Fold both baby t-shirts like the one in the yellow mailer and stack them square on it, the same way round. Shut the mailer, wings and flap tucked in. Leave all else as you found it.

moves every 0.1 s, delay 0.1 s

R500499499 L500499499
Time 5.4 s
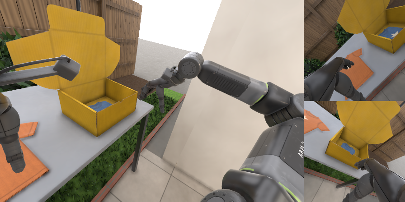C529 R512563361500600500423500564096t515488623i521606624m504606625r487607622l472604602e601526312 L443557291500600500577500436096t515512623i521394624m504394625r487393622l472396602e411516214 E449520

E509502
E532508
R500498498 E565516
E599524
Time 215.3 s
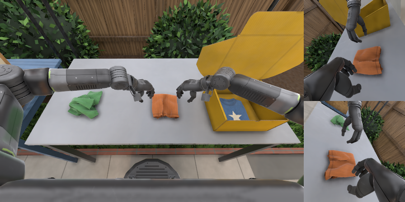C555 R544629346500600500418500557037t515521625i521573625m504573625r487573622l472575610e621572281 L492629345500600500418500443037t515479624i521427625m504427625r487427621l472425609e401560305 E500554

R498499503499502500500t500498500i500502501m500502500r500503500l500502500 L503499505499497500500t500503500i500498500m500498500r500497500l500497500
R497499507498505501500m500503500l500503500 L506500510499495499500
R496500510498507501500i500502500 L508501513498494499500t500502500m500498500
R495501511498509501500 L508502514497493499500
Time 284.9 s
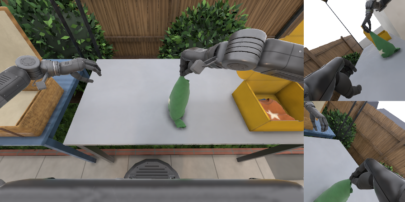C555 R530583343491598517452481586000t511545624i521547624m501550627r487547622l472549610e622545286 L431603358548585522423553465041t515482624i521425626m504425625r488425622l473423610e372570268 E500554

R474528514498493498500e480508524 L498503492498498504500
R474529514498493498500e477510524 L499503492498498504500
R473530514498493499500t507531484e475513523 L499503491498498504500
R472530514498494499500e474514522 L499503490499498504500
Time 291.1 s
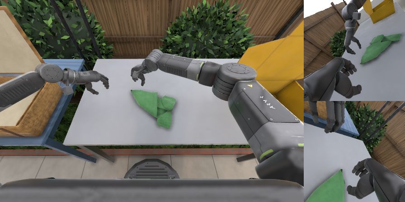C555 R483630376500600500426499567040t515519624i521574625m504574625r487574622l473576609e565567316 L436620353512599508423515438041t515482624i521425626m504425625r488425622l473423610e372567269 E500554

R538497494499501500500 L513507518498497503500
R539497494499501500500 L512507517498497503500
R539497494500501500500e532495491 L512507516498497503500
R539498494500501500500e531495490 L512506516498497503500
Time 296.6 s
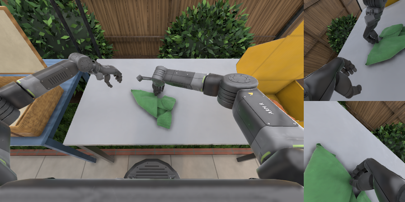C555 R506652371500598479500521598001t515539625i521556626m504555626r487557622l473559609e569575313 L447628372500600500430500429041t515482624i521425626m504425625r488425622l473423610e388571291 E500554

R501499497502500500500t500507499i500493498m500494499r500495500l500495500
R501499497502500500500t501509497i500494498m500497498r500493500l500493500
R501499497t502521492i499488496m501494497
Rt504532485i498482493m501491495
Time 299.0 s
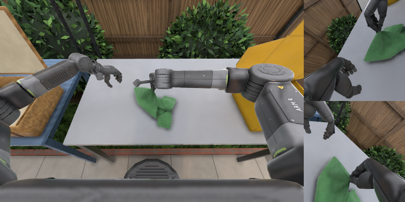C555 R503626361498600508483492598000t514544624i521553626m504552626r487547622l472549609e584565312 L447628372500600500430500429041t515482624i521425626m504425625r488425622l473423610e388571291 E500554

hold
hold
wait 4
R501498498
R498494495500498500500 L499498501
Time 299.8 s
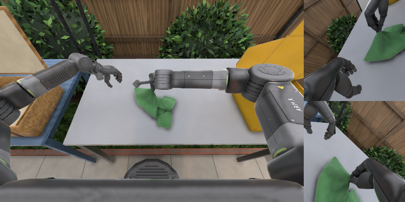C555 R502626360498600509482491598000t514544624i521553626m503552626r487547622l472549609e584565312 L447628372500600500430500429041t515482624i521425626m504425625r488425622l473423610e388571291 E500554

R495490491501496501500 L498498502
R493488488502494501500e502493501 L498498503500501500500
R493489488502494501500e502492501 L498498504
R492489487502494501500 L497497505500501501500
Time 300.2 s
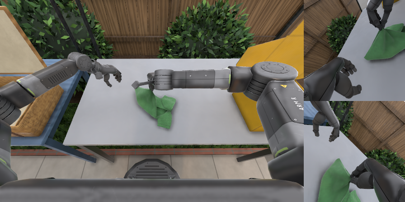C555 R500622356497599510476489597000t514545624i521553626m503552626r487547622l472549609e584563312 L446628373500600500429500430041t515482624i521425626m504425625r488425622l473423610e388571291 E500554

R492489487502493501500 L497497504500501500500
R491490486502493501500 L497498504500501500500
R490491485503493501500 L496497505500501500500
R489493484503492501500 L496497506500501500500
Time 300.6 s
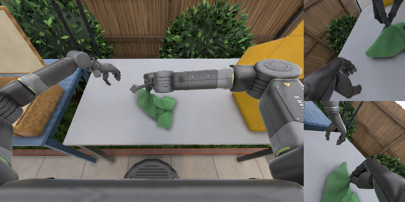C555 R496619352495599512468487594000t514545624i521553626m503552626r487547622l472549609e585561312 L444628375500600500428500430041t515482624i521425626m504425625r488425622l473423610e389571292 E500554

R488495484503491501500 L495497505500502500500
R487498483502491501500 L496497505
R487500483501490501500 L496497506501501501500
R487502484501490501500 L496497506501501501500
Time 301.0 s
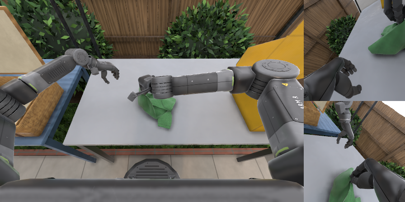C555 R490617345492598516456482588000t514545624i521553626m503552626r487547622l472549609e584562313 L442627378500600500427500432041t515482624i521425626m504425625r488425622l473423610e390571293 E500554

R488503485501490501500e496500501 L495497505500501500500
R488504484501490501500 L496497505500501500500
R488505485501491501500 L496498505500501500500
R489507486500492500500 L497498504500502500500
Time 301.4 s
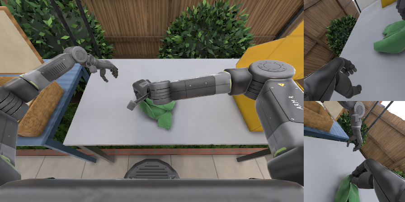C555 R484619339489598516444481580000t514545624i521553626m503552626r487547622l472549609e583562313 L440627381500600500425500433041t515482624i521425626m504425625r488425622l473423610e392571295 E500554

R489508488500492500500 L497498504
R490508489501493501500 L497497504
R491508489501493501500 L497497504500501500500
R492508489501493501500 L497497503
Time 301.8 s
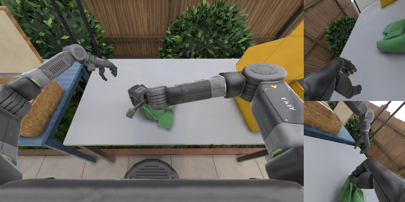C555 R479623334487598515435480574000t513545624i521553626m503552626r487547622l472549609e580565313 L438626383500600500424500435041t515482624i521425626m504425625r488425622l473423610e393571296 E500554

R492508491501494501500 L498498503
R495505494
R499502497500499500500
hold
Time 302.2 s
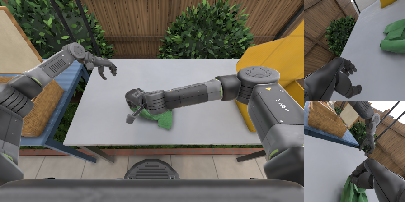C555 R476626331485598515431479569000t513545624i521553626m503552626r487547622l472549609e579568313 L437626385500600500424500435041t515482624i521425626m504425625r488425622l473423610e395571297 E500554

hold
hold
hold
hold
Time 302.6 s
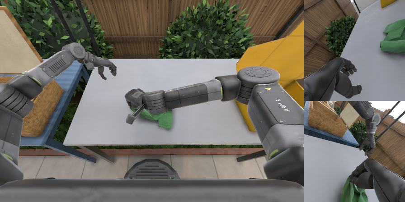C555 R476626331485598515431479569000t513545624i521553626m503552626r487547622l472549609e579568313 L437626385500600500424500435041t515482624i521425626m504425625r488425622l473423610e395571297 E500554

hold
hold
hold
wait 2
R503492501501500501500 L499494498502501499500
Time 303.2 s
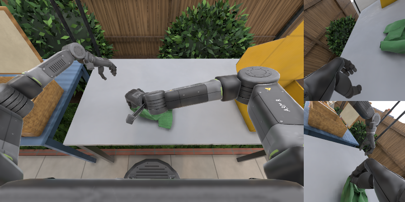C555 R476626331485598515431479569000t513545624i521553626m503552626r487547622l472549609e579568313 L437626385500600500424500435041t515482624i521425626m504425625r488425622l473423610e395571297 E500554

R505486503e505490501 L497490497503502497500
R506482503502501501500e506488501 L497488496503502496500
R506481504502501502500e506489500 L497488496503503496500
R507480505502501502500e508490499 L497487497503503496500
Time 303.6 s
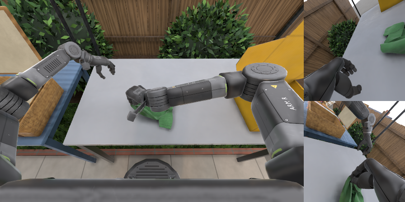C555 R478620332484597517432477569000t513545624i521553626m503552626r487547622l472549609e581565313 L436622384504600503422506437041t515482624i521425626m504425625r488425622l473423610e392571295 E500554

R508479506501501502500e509488499 L498487497504502495500
R509478506502501502500e509487499 L499486496504502495500
R510476507502502502500 L498485496504503495500
R510474508502502502500 L498484496504503495500
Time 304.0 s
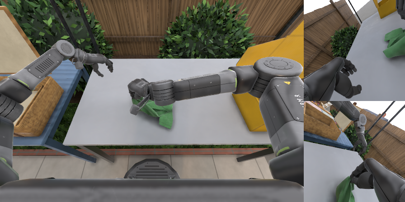C555 R481613335482596519433474570000t513545624i521553626m503552626r487547622l472549609e585560313 L435618383511599508421513440041t515482624i521425626m504425625r488425622l473423610e389571292 E500554

R511472509502501502500 L499483496504503494500
R513470509503501502500 L500482496504504494500
R514467511503502503500 L499481496504504493500
R516465513503502503500e515478493 L500481495504504492500
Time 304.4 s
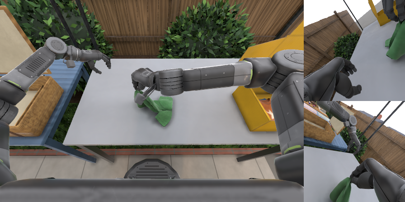C555 R485601339480595523436469570000t513545624i521553626m503552626r487547622l472549609e590554311 L434611382519597513420523445041t515482624i521425626m504425625r488425622l473423610e387571290 E500554

R517463515503502503500 L501480495505504492500
R519461516504502503500 L503479496505505492500
R520461516504503503500 L503479496505505492500e498499498
R520460517504503504500 L504479496505505492500
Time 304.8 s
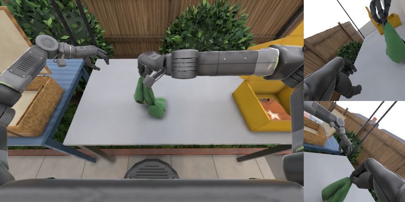C555 R492584347476593529440463571000t513545624i521553626m503552626r487547622l472549609e597545308 L435602381533593519420538454041t515482624i521425626m504425625r488425622l473423610e385572288 E500554

R520461517504502503500 L503478495504504492500
R519462517504502503500e514481488 L504480495504504492500
R517463516503502503500 L504480496504504492500
R515466514503502503500 L504481497503505493500
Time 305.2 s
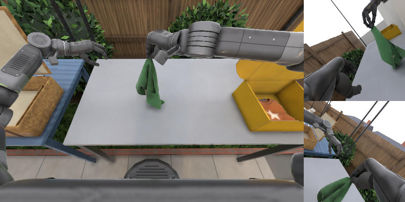C555 R499570354473590534444457570000t513545624i521553626m503552626r487547622l472549609e604538303 L436595380543588522422548460041t515482624i521425626m504425625r488425622l473423610e384572287 E500554

R515468514504502503500 L504482497503505494500
R515469513504502503500 L504482497503504494500
R514471513504501503500 L505483496502503494500
R512472511504501503500 L505484496502503494500
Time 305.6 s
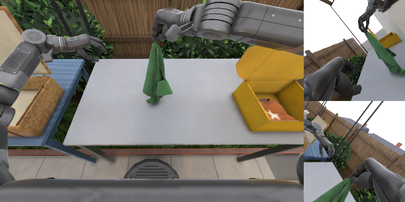C555 R506555361470587540448451570000t513545624i521553626m503552626r487547622l472549609e607533299 L438586378554581523425559468041t515482624i521425626m504425625r488425622l473423610e385573287 E500554

R512474511503501503500 L505485497502504494500
R511475510503501502500e502490495 L504486497502504495500
R510477510503502502500e502489495 L504485498502503495500
R509478510503502502500e501493497 L504486497502503495500
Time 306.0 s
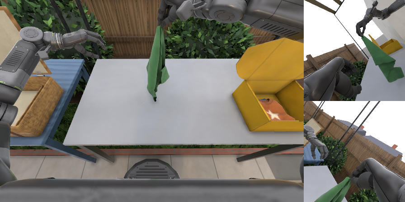C555 R510545366468584544451446568000t513545624i521553626m503552626r487547622l472549609e609530297 L440580378561576522429565474041t515482624i521425626m504425625r488425622l473423610e386573288 E500554

R508480508503501502500 L505487497502503496500
R506487505 L503492498
L502496499501500499500
L501499499500500499500
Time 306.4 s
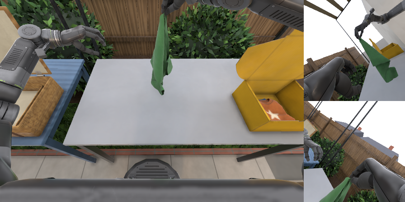C555 R512538370467582547453443567000t513545624i521553626m503552626r487547622l472549609e609528296 L441576377565572522431569478041t515482624i521425626m504425625r488425622l473423610e387574289 E500554

hold
hold
hold
hold
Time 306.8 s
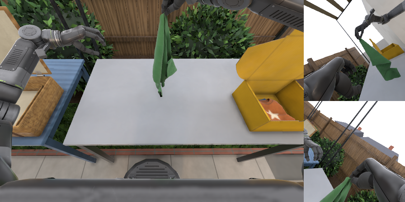C555 R512538370467582547453443567000t513545624i521553626m503552626r487547622l472549609e609528296 L441576377566572522432570477041t515482624i521425626m504425625r488425622l473423610e387574289 E500554

hold
hold
hold
hold
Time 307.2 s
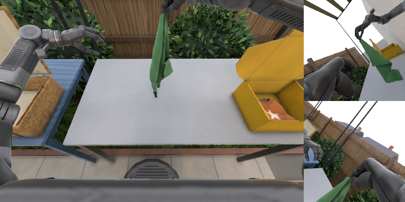C555 R512539370467582547453443567000t513545624i521553626m503552626r487547622l472549609e609528296 L441576377566572522432570477041t515482624i521425626m504425625r488425622l473423610e387574289 E500554

hold
hold
hold
hold
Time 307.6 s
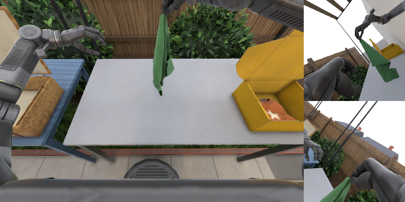C555 R512539370467582547453443567000t513545624i521553626m503552626r487547622l472549609e609528296 L441576377566572522432570477041t515482624i521425626m504425625r488425622l473423610e387574289 E500554

hold
hold
hold
hold
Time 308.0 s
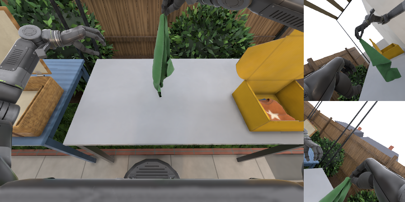C555 R512539370467582547453443567000t513545624i521553626m503552626r487547622l472549609e609528296 L441576377566572522432570477041t515482624i521425626m504425625r488425622l473423610e387574289 E500554

hold
hold
hold
hold
